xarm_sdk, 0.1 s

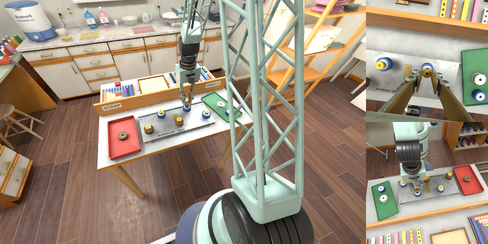R 706 -75 98, 0 0 -100, 0 -100 0, 30. Camera 53 184 707, 61 -22 -76, -33 -94 0
arm.set_servo_cartesian([705.9, -74.8, 98.3, -179.9, 0.0, 0.1])
arm.set_gripper_position(143)

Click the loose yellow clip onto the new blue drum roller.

arm.set_servo_cartesian([705.9, -74.6, 88.4, -179.9, 0.0, 0.1])
arm.set_gripper_position(92)
